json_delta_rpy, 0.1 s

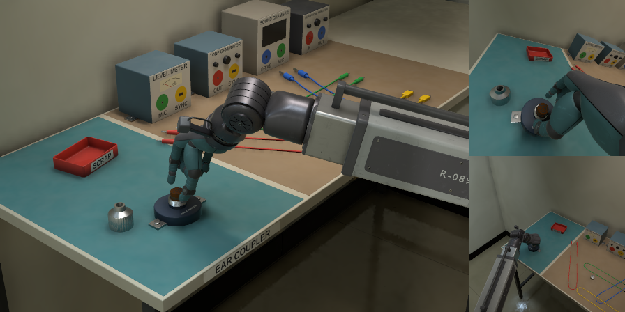R 695 44 56, 24 23 -94, 69 -73 0, 29, tips 15 15 122, 15 81 123, 7 36 87, -9 32 78, -19 32 70. Base. Camera 214 1041 695, 31 -83 -47, -94 -35 0

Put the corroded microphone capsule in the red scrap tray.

{"arm": {"position": {"x": 0.1, "y": 0.3, "z": -0.8}}}
